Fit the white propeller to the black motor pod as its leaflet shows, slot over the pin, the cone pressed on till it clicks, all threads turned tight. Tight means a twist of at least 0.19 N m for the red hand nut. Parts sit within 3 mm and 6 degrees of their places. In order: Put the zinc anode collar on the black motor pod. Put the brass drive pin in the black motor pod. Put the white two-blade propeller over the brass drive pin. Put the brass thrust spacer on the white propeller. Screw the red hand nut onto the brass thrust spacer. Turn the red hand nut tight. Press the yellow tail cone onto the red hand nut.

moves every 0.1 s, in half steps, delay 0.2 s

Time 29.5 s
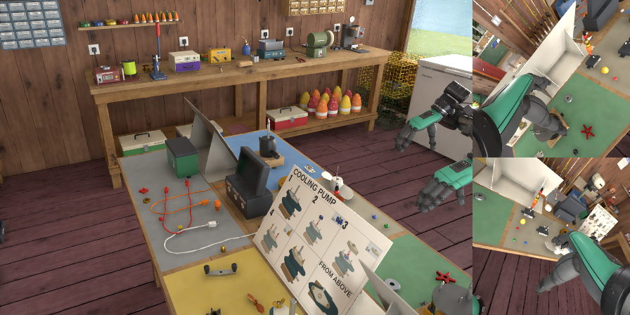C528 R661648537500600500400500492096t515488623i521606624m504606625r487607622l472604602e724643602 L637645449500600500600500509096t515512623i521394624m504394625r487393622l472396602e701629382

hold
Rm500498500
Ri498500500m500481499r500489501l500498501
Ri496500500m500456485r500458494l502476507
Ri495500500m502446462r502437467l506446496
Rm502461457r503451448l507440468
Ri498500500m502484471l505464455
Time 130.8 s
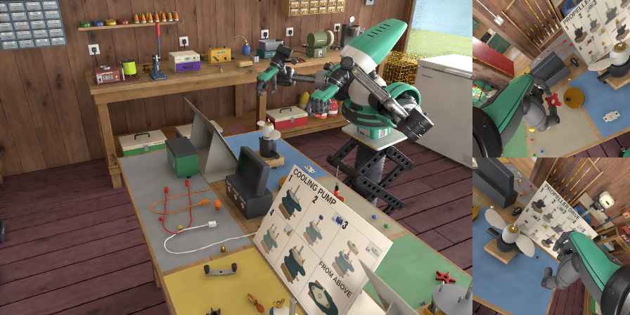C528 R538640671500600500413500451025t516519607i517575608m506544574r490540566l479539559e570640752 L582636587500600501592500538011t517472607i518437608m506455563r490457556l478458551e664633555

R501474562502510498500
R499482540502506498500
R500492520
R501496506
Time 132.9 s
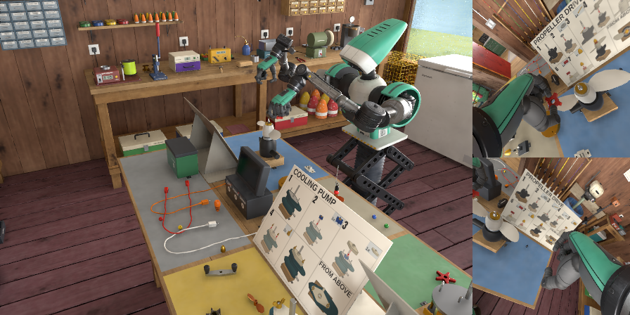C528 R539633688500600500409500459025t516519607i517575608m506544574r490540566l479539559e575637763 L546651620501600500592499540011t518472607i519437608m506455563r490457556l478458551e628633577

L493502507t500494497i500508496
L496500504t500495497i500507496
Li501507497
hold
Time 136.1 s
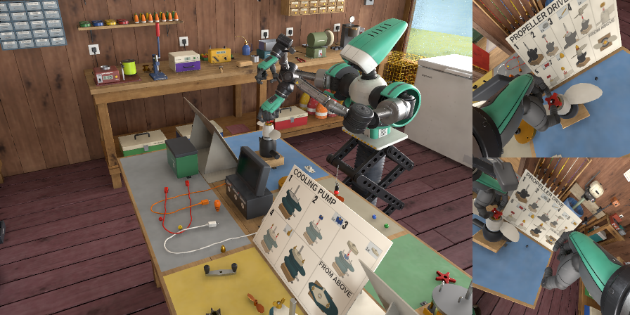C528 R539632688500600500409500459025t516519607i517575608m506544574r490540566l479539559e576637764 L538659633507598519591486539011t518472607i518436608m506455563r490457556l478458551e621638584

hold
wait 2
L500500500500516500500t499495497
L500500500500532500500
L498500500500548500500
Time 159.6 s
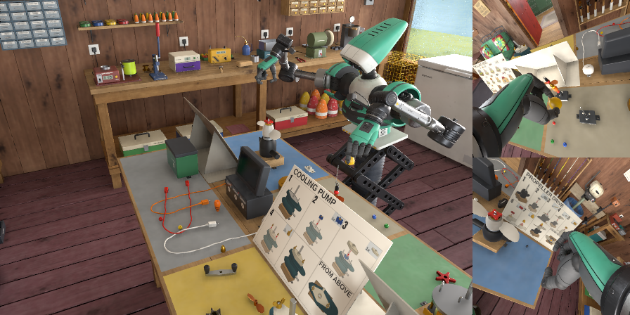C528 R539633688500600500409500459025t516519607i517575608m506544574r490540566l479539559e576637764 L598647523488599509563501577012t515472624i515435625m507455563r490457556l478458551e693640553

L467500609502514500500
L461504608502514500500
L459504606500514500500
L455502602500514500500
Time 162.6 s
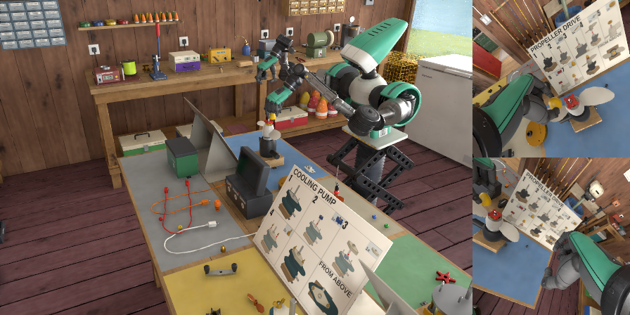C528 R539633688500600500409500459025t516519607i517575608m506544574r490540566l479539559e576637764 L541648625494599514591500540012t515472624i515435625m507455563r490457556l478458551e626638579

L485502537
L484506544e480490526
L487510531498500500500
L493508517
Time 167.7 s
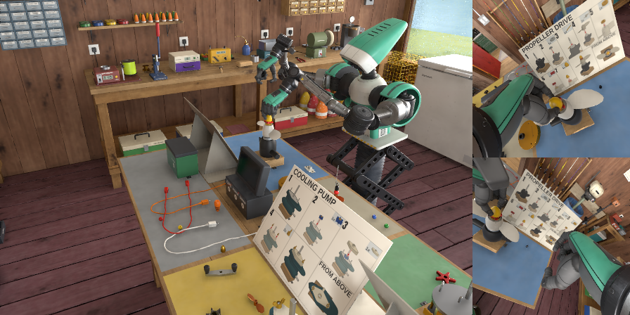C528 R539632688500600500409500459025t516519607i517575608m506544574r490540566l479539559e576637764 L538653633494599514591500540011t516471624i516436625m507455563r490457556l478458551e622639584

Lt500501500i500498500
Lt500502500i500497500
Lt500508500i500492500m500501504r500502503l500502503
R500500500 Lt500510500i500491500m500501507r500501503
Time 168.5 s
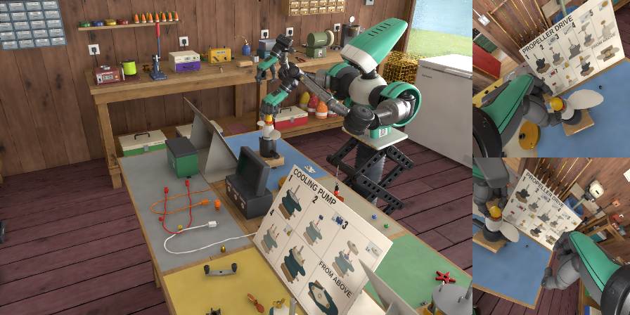C528 R539633688500600500409500459025t516519607i517575608m506544574r490540566l479539559e576637764 L538653633494599514591500540028t516483624i515424626m507457570r490458560l478460554e622639584

Lr500500502
Lm500500501r500500502
L500486500r500500502l501500501
L500462500r500501501
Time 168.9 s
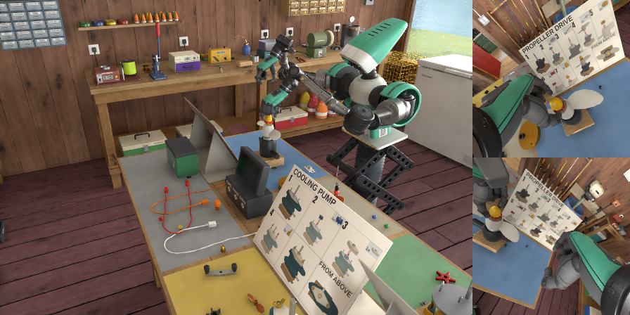C528 R539633688500600500409500459025t516519607i517575608m506544574r490540566l479539559e576637764 L538653633494599514591500540029t516484624i515423626m506457574r490459564l478460558e622639584

L513442489498500498500r500501501
L534436471496500498500l500501501
L556444451494500499500
L573462435494500497500
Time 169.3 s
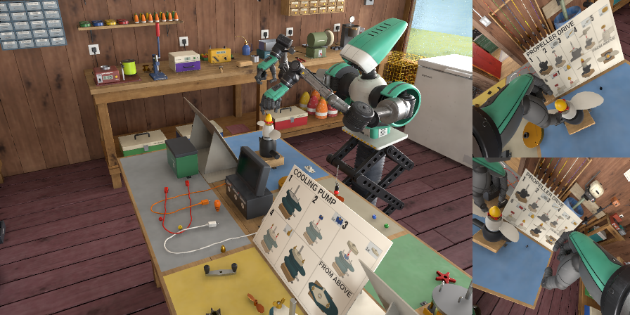C528 R539633688500600500409500459025t516519607i517575608m506544574r490540566l479539559e576637764 L540645632494599513591500540029t516484624i515423626m506457574r490460566l479460559e622636584

L582476427494500495500e555494439
L584480424492500495500e563494438
L584480424492500495500e573480439
L586480426492502495500e579480443
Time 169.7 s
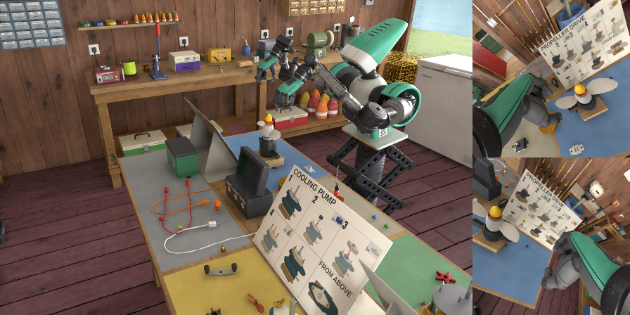C528 R539633688500600500409500459025t516519607i517575608m506544574r490540566l479539559e576637764 L554638618496600509591500541029t516484624i515423626m506457574r490460566l479461560e630634575

L582482429492502495500e582480449
L575482435494500495500e577480459
L560486447494500495500e564484470
L545490462
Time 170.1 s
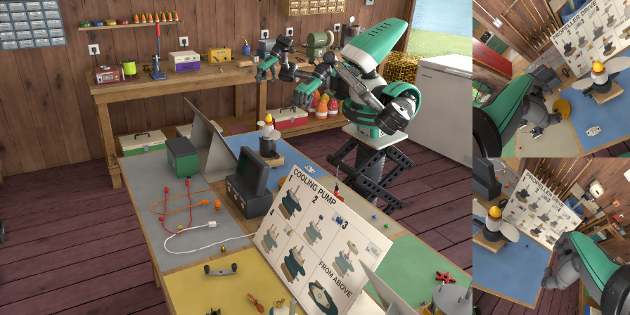C528 R539633688500600500409500459025t516519607i517575608m506544574r490540566l479539559e576637764 L571634604498600503592501540029t516484624i515423626m506457574r490460566l479461560e645630563

L526494478
L511496491
hold
L500498500
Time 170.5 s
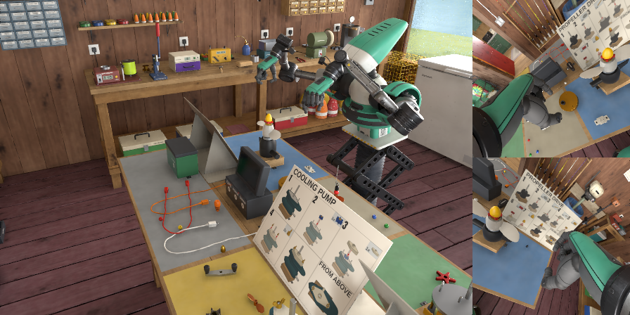C528 R539633688500600500409500459025t516519607i517575608m506544574r490540566l479539559e576637764 L579632597500600500592500540029t516484624i515423626m506457574r490460566l479461560e655629558

L500500500
hold
hold
hold
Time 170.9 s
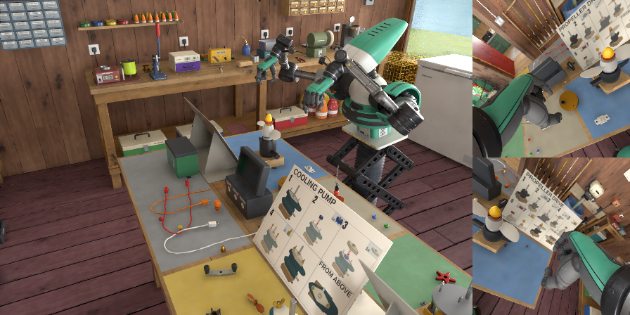C528 R539633688500600500409500459025t516519607i517575608m506544574r490540566l479539559e576637764 L579632597500600500592500540029t516484624i515423626m506457574r490460566l479461560e656629558

hold
hold
hold
hold
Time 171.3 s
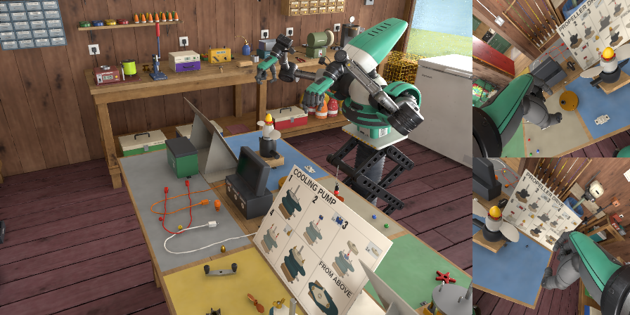C528 R539633688500600500409500459025t516519607i517575608m506544574r490540566l479539559e576637764 L579632596500600500592500540029t516484624i515423626m506457574r490460566l479461560e656629558

done
